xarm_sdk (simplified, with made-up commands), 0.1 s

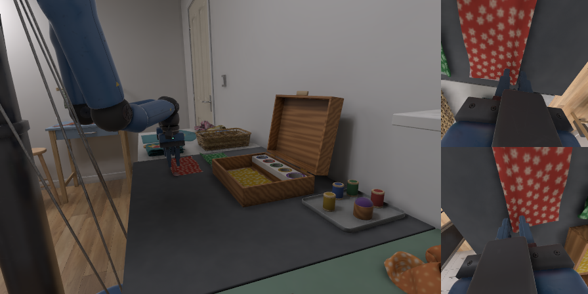R 367 98 42, 0 0 -100, 98 -17 0, 22. L 397 265 41, 0 0 -100, -99 17 0, 22. Base. Camera 107 -834 332, 44 87 -24, 89 -46 -4
right.set_servo_cartesian([367.2, 98.0, 41.8, 180.0, 0.2, 79.9])
right.set_gripper_position(199)
left.set_servo_cartesian([396.9, 265.2, 41.3, -180.0, 0.1, -99.8])
left.set_gripper_position(197)
base.move(0.0, 0.0, 0.0)

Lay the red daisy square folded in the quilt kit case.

right.set_servo_cartesian([364.1, 98.6, 40.9, 180.1, 0.1, 79.9])
left.set_servo_cartesian([393.5, 266.2, 40.1, -180.0, 0.1, -99.8])
